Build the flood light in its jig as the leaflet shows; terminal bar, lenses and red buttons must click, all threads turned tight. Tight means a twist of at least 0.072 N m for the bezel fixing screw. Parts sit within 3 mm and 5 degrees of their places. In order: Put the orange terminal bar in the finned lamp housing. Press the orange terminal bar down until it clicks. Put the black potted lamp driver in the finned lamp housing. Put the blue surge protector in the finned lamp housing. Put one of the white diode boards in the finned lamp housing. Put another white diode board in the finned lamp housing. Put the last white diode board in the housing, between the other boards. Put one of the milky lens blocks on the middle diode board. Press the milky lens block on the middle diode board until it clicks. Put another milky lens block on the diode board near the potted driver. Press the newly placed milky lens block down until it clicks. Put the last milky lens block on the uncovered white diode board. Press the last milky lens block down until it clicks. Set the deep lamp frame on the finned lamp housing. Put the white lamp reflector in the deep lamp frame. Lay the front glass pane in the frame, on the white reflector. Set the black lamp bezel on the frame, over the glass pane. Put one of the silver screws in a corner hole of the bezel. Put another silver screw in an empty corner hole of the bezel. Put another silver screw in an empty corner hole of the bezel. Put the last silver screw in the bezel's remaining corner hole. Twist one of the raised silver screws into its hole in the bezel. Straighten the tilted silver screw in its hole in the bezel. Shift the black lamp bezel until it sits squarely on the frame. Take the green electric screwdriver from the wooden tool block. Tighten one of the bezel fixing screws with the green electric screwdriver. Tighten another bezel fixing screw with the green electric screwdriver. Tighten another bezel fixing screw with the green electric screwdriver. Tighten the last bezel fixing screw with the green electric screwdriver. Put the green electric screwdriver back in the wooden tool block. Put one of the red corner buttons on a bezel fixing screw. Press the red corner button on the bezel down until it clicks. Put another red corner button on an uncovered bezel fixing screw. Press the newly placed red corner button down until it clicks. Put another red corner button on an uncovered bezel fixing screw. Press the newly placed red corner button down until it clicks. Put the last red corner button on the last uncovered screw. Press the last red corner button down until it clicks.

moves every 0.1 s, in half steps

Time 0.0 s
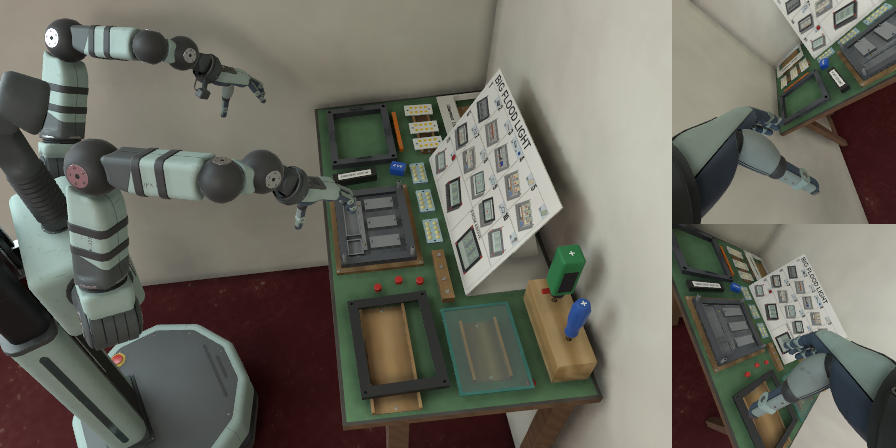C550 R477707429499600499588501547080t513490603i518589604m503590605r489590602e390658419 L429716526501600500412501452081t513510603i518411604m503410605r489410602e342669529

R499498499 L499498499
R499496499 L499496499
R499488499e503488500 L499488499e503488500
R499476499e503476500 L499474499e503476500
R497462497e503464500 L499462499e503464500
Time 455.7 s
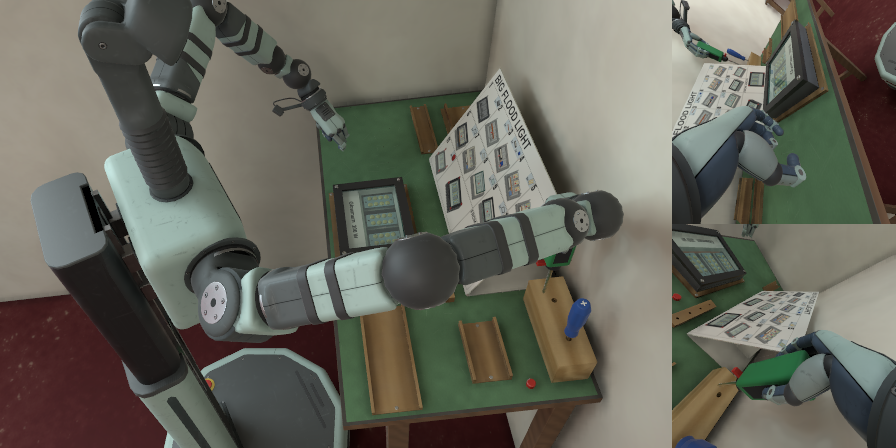C550 R581706409512599503494498600036t508511604i518559605m503560606r489561602e513644351 L482753526520598508441506580020t514483590i514438591m505463562r492466556e421652525

R543504486
R522502491
R506502498
hold
hold
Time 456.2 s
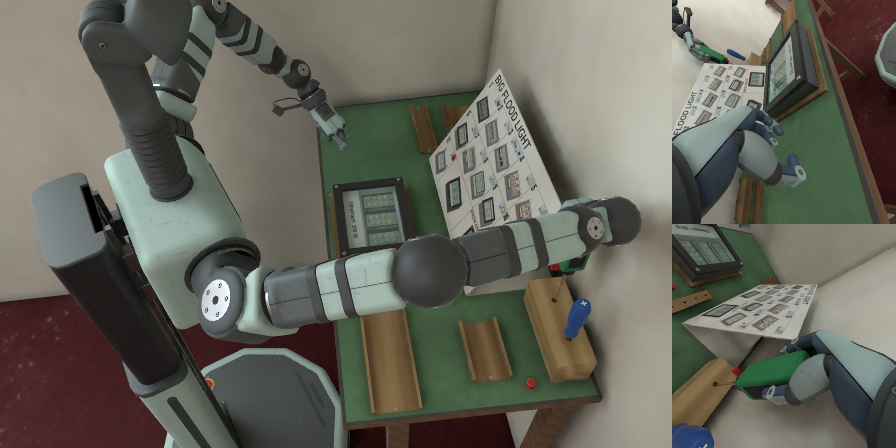C550 R585707408513599503495498600036t508511604i518559605m503560606r489561602e516648354 L481752526520598508441506580020t514483590i514438591m505463562r492466556e421652525

hold
R496498498
hold
hold
hold
R496500498501506499500
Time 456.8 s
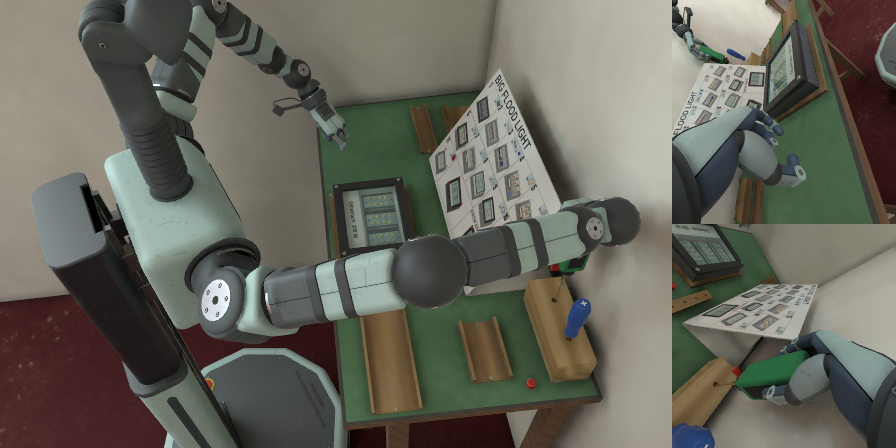C550 R585707408513599503495498600036t508511604i518559605m503560606r489561602e516648354 L481753526520598508441506580020t514483590i514438591m505463562r492466556e421652525

R495504497504510499500
R495506494503508500500
R496506496
R497508500
R497510500
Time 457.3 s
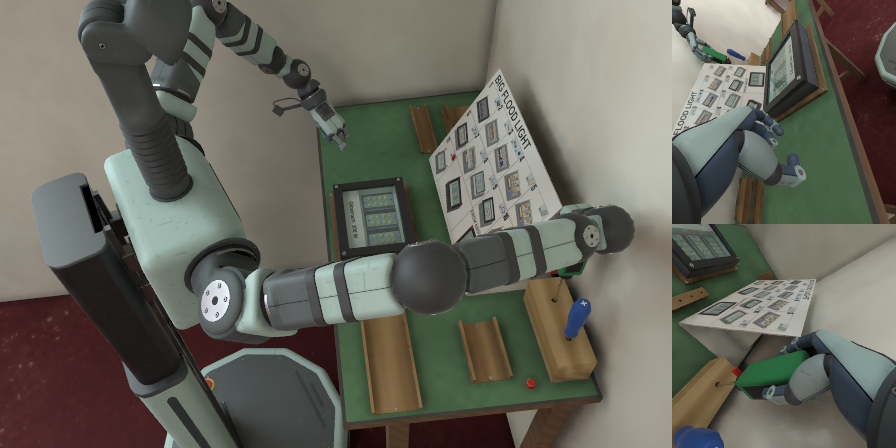C550 R585710408513599504500496600036t508511604i518559605m503560606r489561602e516648352 L481752526520598508441506580020t514483590i514438591m505463562r492466556e421652525

R497508500
R496508498
hold
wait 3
R497496500
hold
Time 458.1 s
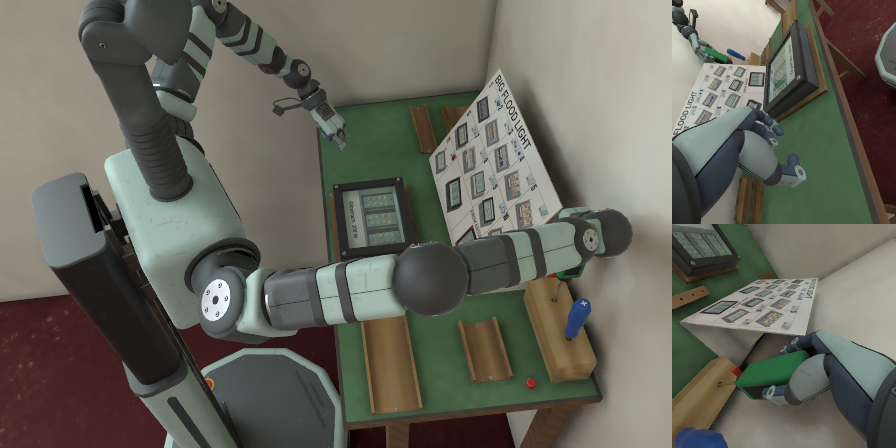C550 R585712408513599504500496600036t508511604i518559605m503560606r489561602e516649352 L482753526520598508441506580020t514483590i514438591m505463562r492466556e421652525

R496496501
hold
hold
hold
R497506500
R499516499
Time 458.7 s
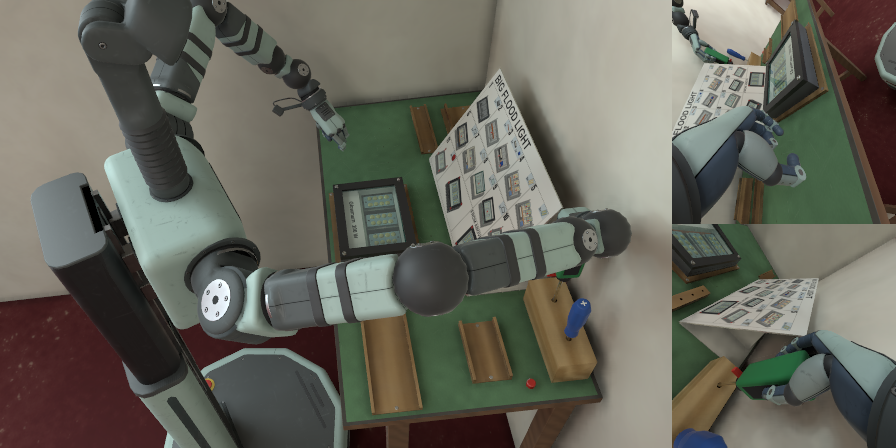C550 R585713408513599504500496600036t508511604i518559605m503560606r489561602e516649352 L481753526520598508441506580020t514483590i514438591m505463562r492466556e421652525

R497528497
R497536497
R496540498
R497536500
R496530498
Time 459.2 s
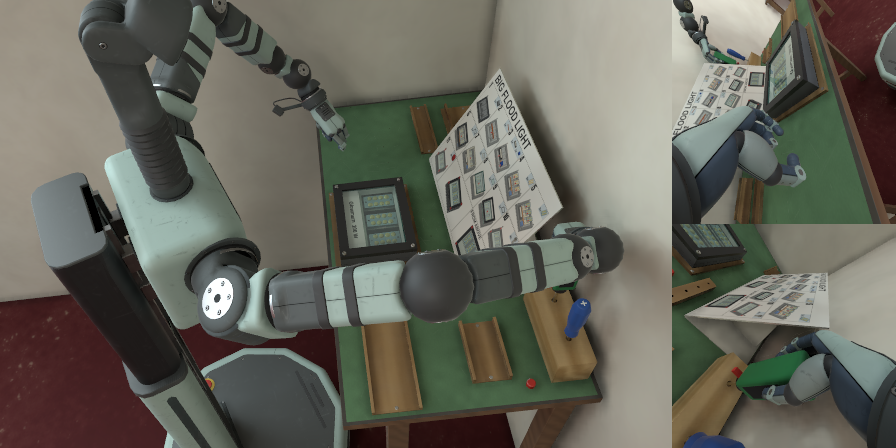C550 R585722408513599504500496600036t508511604i518559605m503560606r489561602e518654352 L482753526520598508441506580020t514483590i514438591m505463562r492466556e421652525

R496522498
R496512498
R497504500
R497500500
hold
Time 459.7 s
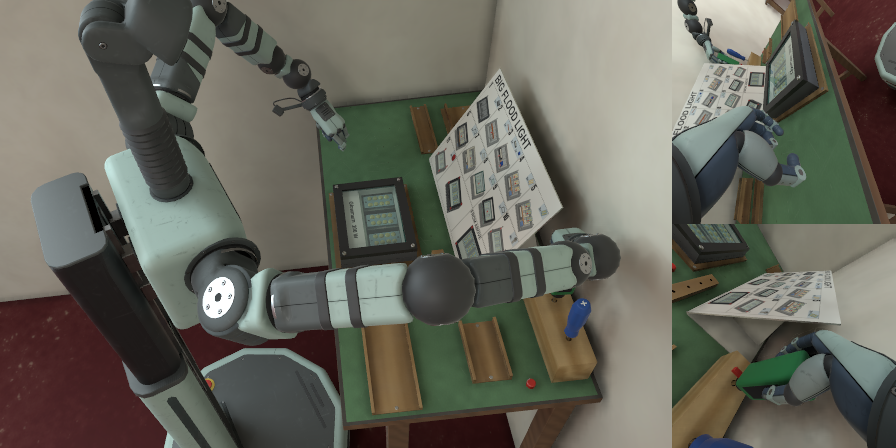C550 R585726408513599504500496600036t508511604i518559605m503560606r489561602e519656352 L481753526520598508441506580020t514483590i514438591m505463562r492466556e421652525

Ri500487497r499498500
hold
R496498498t501522496i500490498m501492497r500499500
Rt500507499i500497499m500497499
Rt500499500i499500500m499500500r501500500
Ri499501500m499501500r500501500
Rt500499500m500501500
Ri500501500m500501500r500502500
Rt500498500i500503500m500503500r500503500
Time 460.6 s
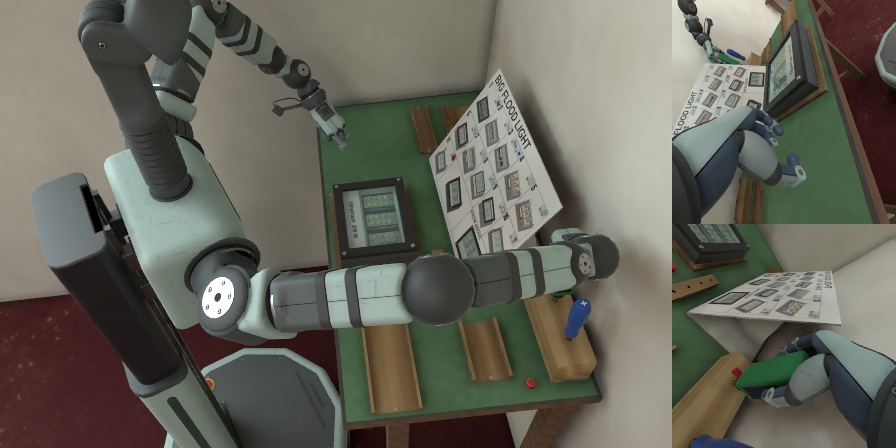C550 R585726408513599504500496600041t508508604i518561606m503562606r489563602e519656352 L481753526520598508441506580020t514483590i514438591m505463562r492466556e421652525

Rt502496500i500508500m500508500r500507500
Rt503495500i500510500m501510500r500509500
Rt504494500i500511500m501511500r500511500
Rt503493500i500511500m501511499r501511500
Rt502492500i500511500m500511499r501511500
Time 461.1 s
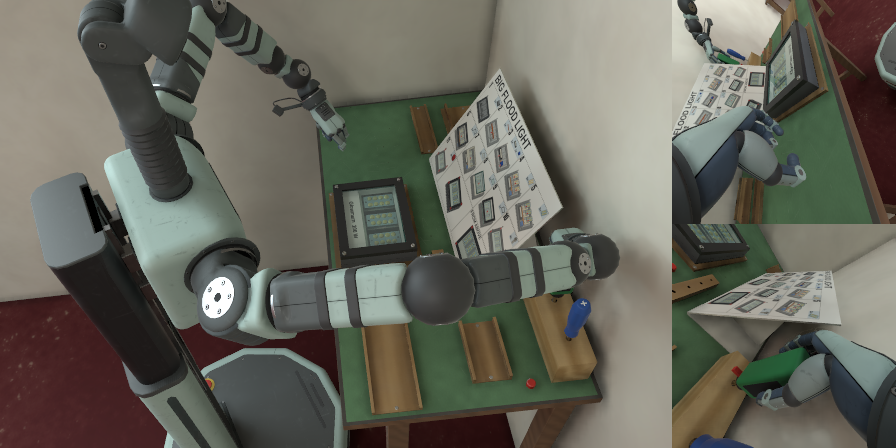C550 R585726408513599504500496600061t511501604i518575606m503575606r489576603e519656352 L481753526520598508441506580020t514483590i514438591m505463562r492466556e421652525

Rt501495500
hold
Rm500501500
hold
R499496499
hold
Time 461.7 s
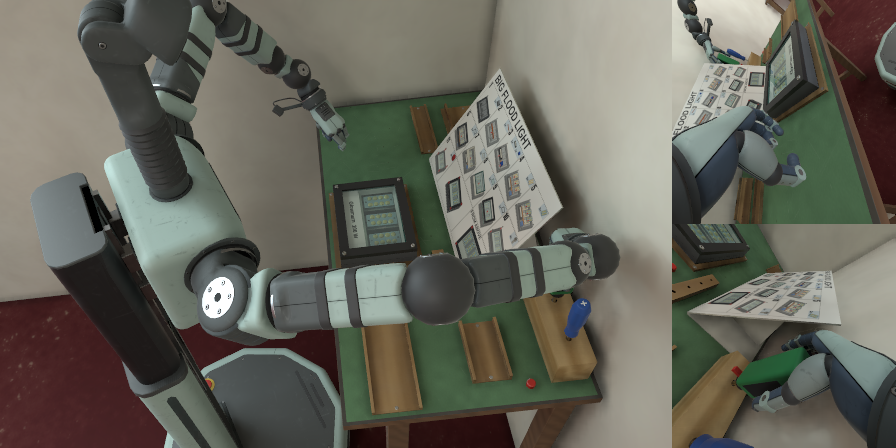C550 R585726408513599504500496600074t512496604i518582606m503582605r490583603e519656352 L481753526520598508441506580020t514483590i514438591m505463562r492466556e421652525

hold
R497496500
hold
R497492500
R496484498
R496470498
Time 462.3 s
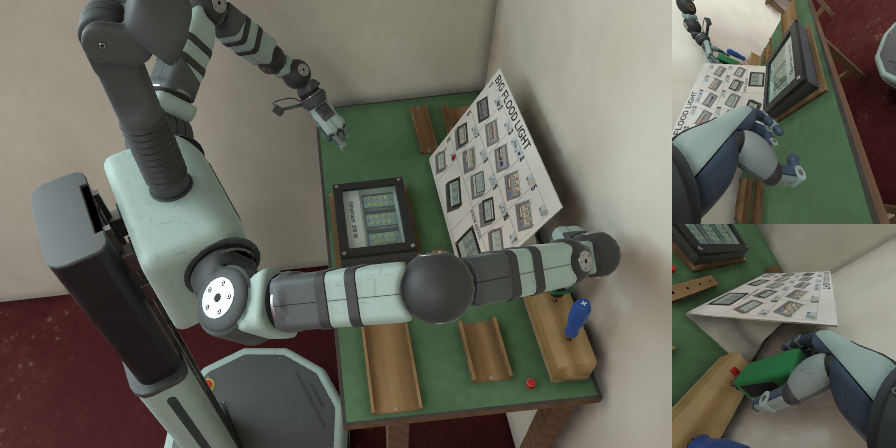C550 R585725408513599504500496600074t512496604i518582606m503582605r490583603e519655352 L481753526520598508441506580020t514483590i514438591m505463562r492466556e421652525

R497456500
R497442500
R499434499
R497454497
hold
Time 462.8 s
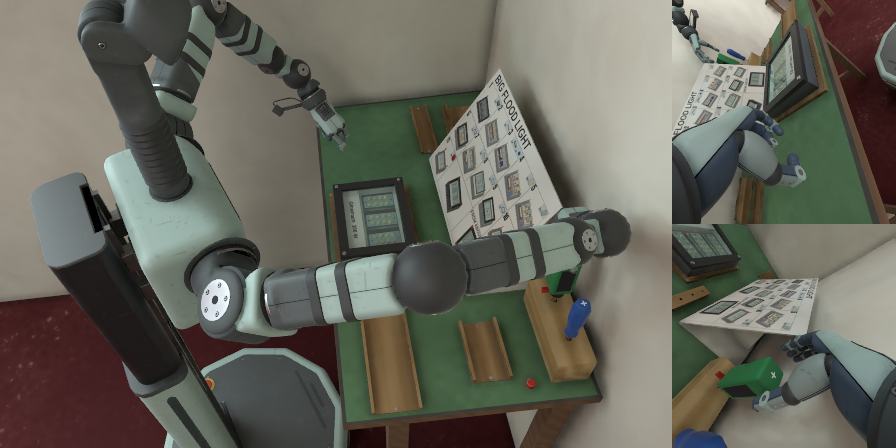C550 R584712408513599504500496600074t512496604i518582606m503582605r490583603e516649352 L481752526520598508441506580020t514483590i514438591m505463562r492466556e421652525

hold
hold
hold
hold
Ri499501500m500495500r500499500
Rt500498500i497503500m500479494r500484498
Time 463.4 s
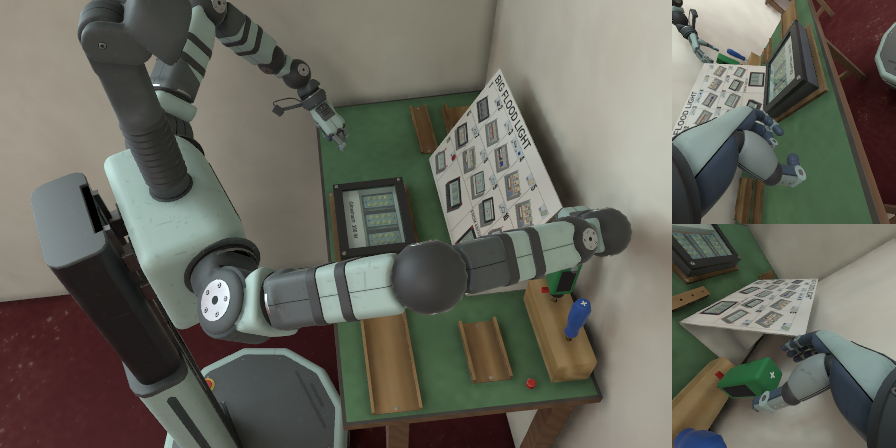C550 R585712408513599504500496600073t512496604i518583606m503581605r490583603e516649352 L481753526520598508441506580020t514483590i514438591m505463562r492466556e421652525

Rt500495499i496505499m501460477r500462486
Rt500494499i496505498m502462464r501455465
Rm502478468r502469457
Rm501493482r502488468
Rm500498494
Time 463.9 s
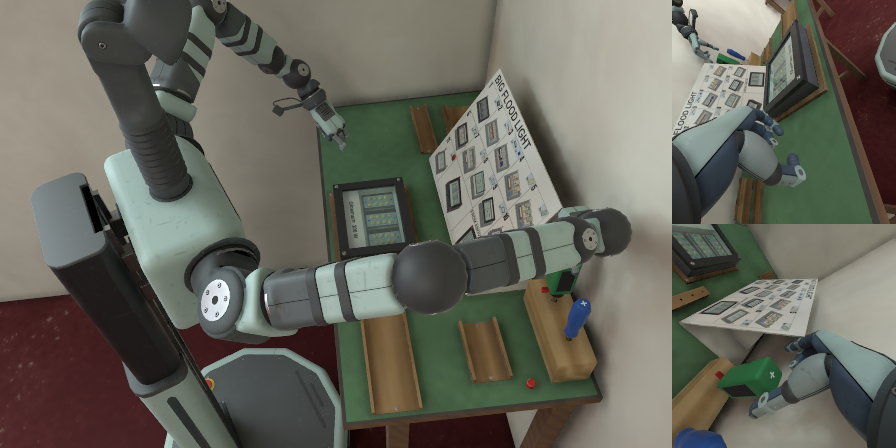C550 R585712408513599504500496600059t512490603i513586605m505538567r491534560e516649352 L481753526520598508441506580020t514483590i514438591m505463562r492466556e421652525

Rm500499495r500500495
R495498497t501501500i500498500
R484496485500502500500t500505501i499495499
R469498468t500507501i499492495e484488461
R452516452499502499500t500509497i500491490
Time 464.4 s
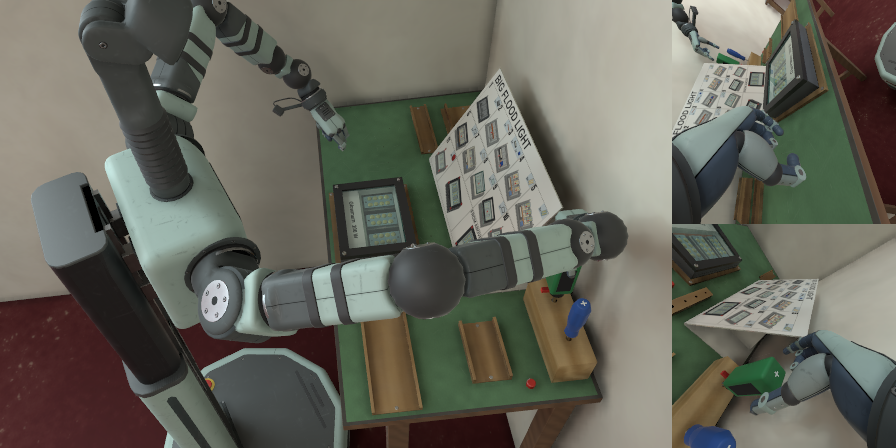C550 R583712406513599504501496600053t513493604i512580606m505537563r491534555e514647348 L482753527520598507441506580020t514483590i514438591m505463562r492466556e421652525

R440538438499502499500t500511492i501491487
R442554431499504499500t500511488i501492490
R449562428499504501500t500510489i501491495
R466570426497504500500t501510493i501490499
R482574425497504500500t501510497i500495500
